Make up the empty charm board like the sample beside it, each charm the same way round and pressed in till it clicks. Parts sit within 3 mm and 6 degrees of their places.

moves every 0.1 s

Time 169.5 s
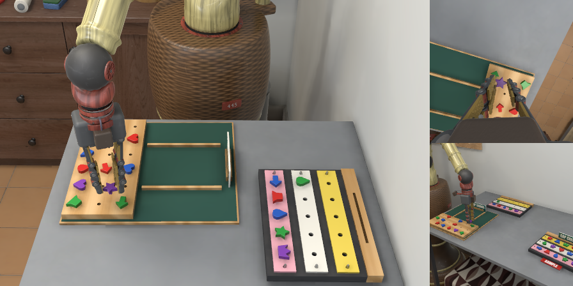C540 R449693453500600499406499465028e474568537

R555492503500496500500
R557499503501496500500
R556499503501496499500
R555498502500496499500
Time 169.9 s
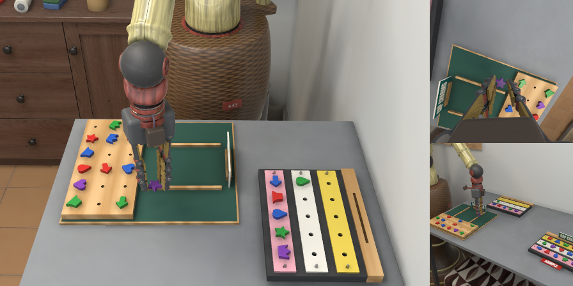C540 R473693454499600500409500460028e486564538

R555498503500496499500
R556498503500496499500
R556498503500496499500
R556498503500496500500
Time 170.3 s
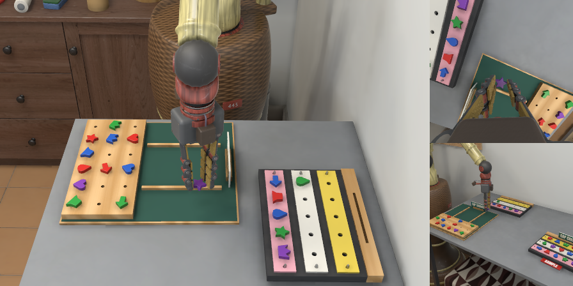C540 R496693454500600500411500454028e496562539

R556499504500496500500
R556498503500496499500
R556498503500496499500
R556498503500496499500
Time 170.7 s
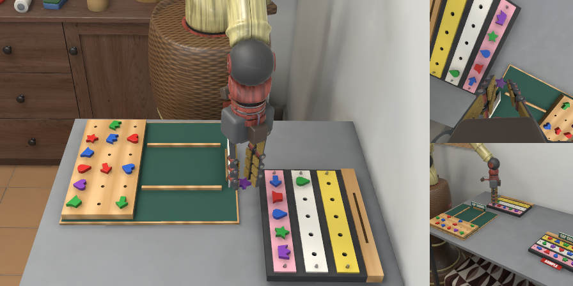C540 R520693455499600500414500449028e508562539

R556499503500496499500
R555498503499496499500
R554499503499496499500
R547504502500496499500
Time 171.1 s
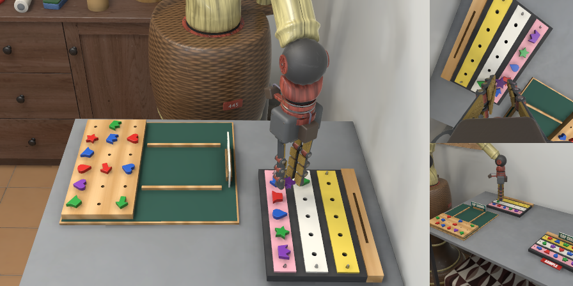C540 R543693456499600500417499444028e519563539

R536510502500496499500
R521515501
R508515501
R500510501
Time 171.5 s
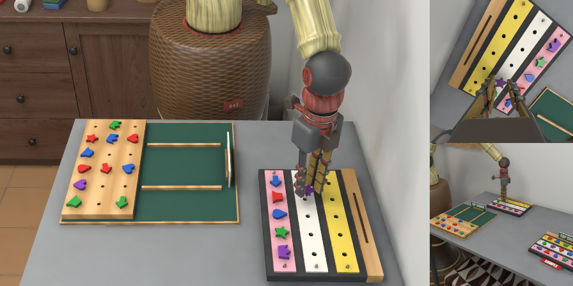C540 R551700457500600500419500442028e524568537

hold
R498498501500500500500
hold
hold
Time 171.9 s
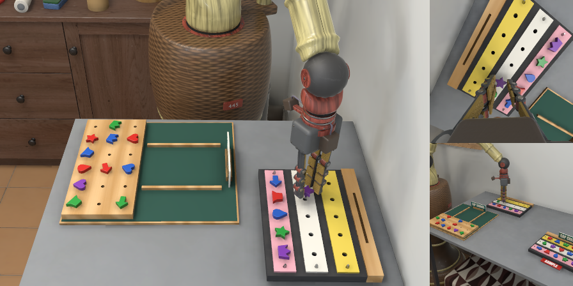C540 R551700457500600500419500442028e524568537

R499500500
R499501501
R499501501
hold
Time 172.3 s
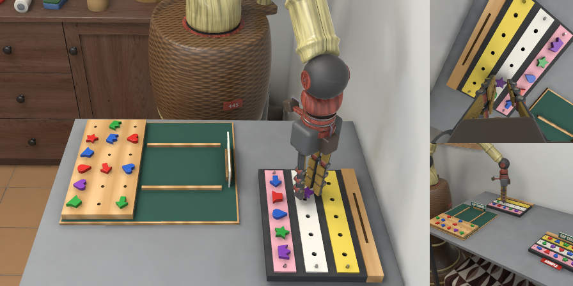C540 R551701457500600500419500442028e524568536

hold
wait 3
R497499501
hold
hold
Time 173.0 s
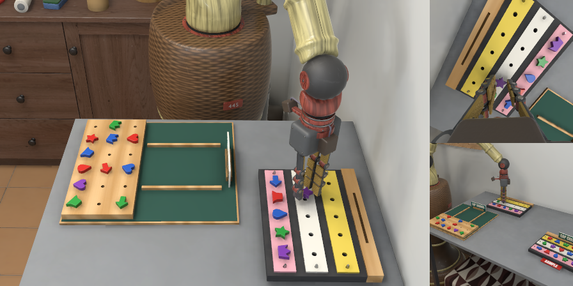C540 R550701457500600500419500442028e524569536

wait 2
R499500501
R499502501
R499504501
R499504501
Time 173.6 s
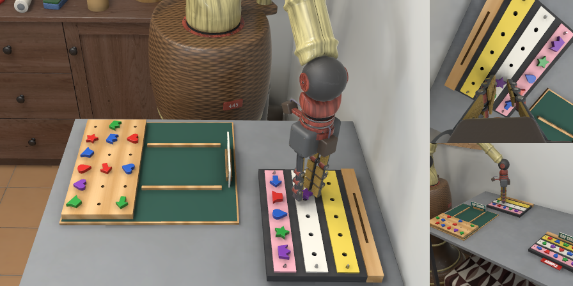C540 R551702457500600500419500442028e524569536

R499504501
hold
hold
hold
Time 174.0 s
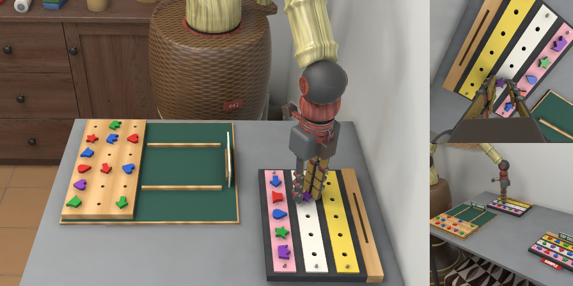C540 R551704456500600500419500442028e524570535

R499502501
R499506501
R498509502
R498511503
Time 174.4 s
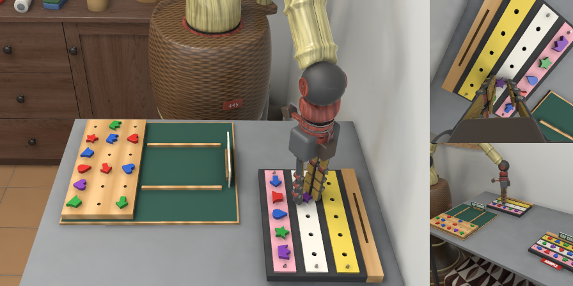C540 R551704456500600500419500442028e525571535

R498515503
R498516503
R498513503
R498509503
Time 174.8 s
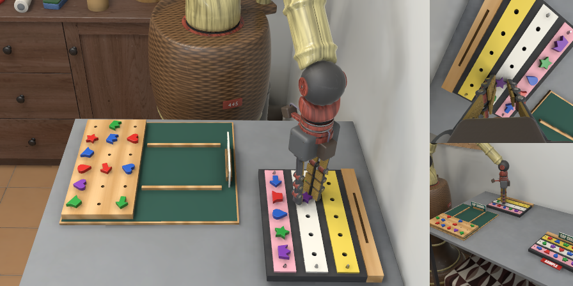C540 R551704456500600499419500442028e525571534

R498504502
R498499502
hold
R498498502
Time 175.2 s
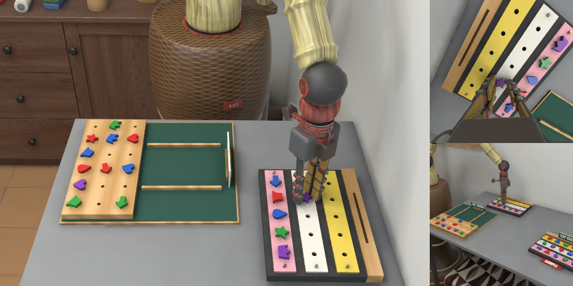C540 R551704456500600500419500442028e525571535

hold
hold
R498498501500500500510
R498498501500500500506
hold
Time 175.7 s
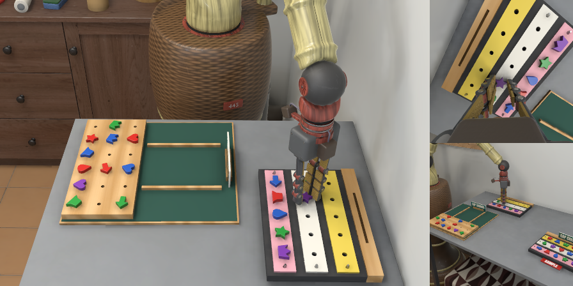C540 R551704456500600499419500442028e524570535

hold
hold
hold
R500496501
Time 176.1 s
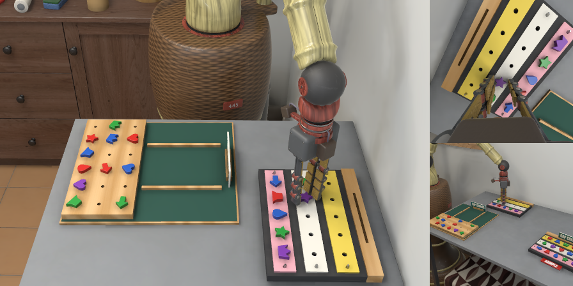C540 R550704456500600500419500442034e524570535

R500492501
R499486501
R497481502500501500500
R489476506500503500500
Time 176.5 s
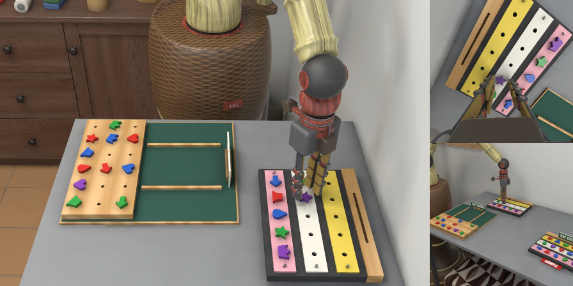C540 R550700457500600500418500442035e524568537

R474473513500505500500
R461477520500506500500
R453488525501507500500
R450496526501507500500
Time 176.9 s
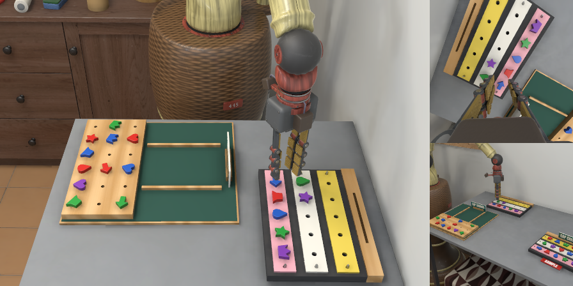C540 R536692464500600499414500449035e516559545

R449499525501507500500
R449499525500506501500
R450499526500506501500
R450498527500507501500
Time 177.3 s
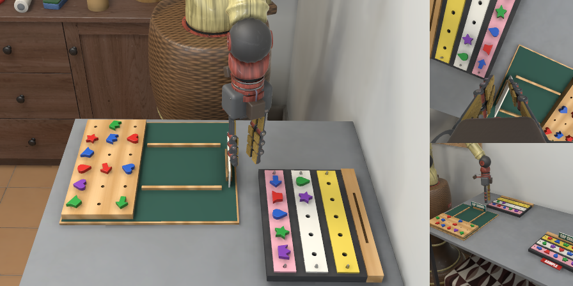C540 R515692474500600499409500457035e506553552

R450498527501507501500
R450498527501507501500
R450499526501507500500
R450499526500507500500
